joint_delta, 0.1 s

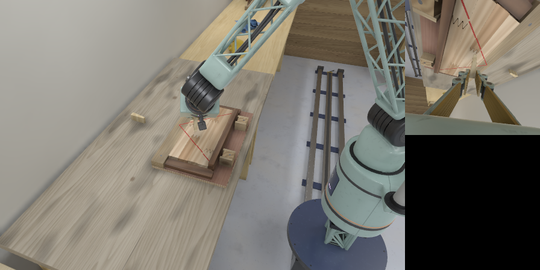R joints -31 30 111 -53 57 -42, 723 151 141, 30 -61 -74, 93 37 7, 18. Torso joints 10. Base. Camera 412 946 786, 25 -71 -66, -94 -34 0

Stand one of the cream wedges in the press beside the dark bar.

R436542473529645596482 B500500500
